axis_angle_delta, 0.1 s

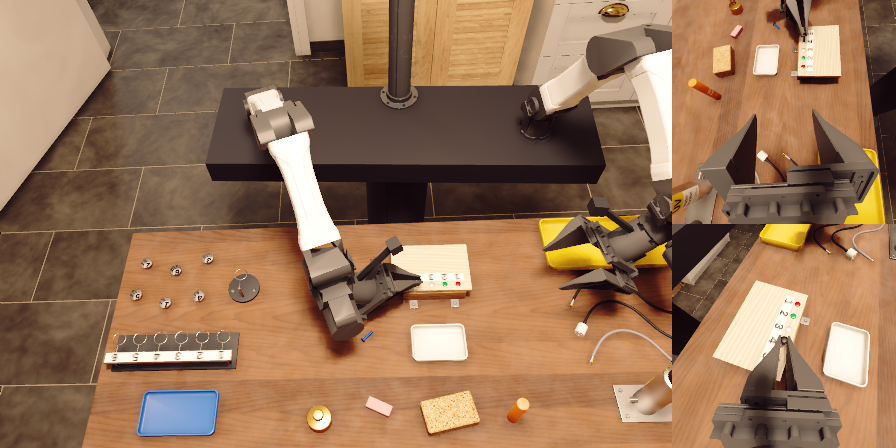R 446 33 63, -27 73 -63, 95 31 -5, 9. L 455 270 144, 17 -69 -71, -98 -20 -5, 75. Camera 937 -18 1008, -54 -10 -83, -6 100 -7

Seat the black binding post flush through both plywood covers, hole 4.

right position: 0.0 0.0 -0.2; rotation: -0.40 -0.80 0.45 1.0; gripper: 0.0
left position: 0.0 0.0 0.0; rotation: 0.13 0.81 -0.58 0.1; gripper: 7.5
